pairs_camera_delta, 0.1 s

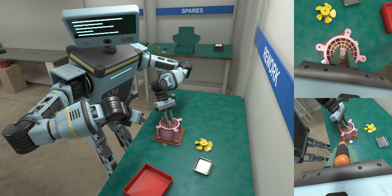R -34 93 855, 42 26 87, 86 20 -47, 30. L 127 129 1084, 28 96 4, -89 28 -37, 19. Base. Camera 751, -6 -87 -49

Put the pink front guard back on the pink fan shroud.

R: position x=+0 y=+0 z=+0 grip=-30 | L: position x=+0 y=+3 z=+2 grip=-19 | base forward=+0 left=+0 turn_left=+0.0
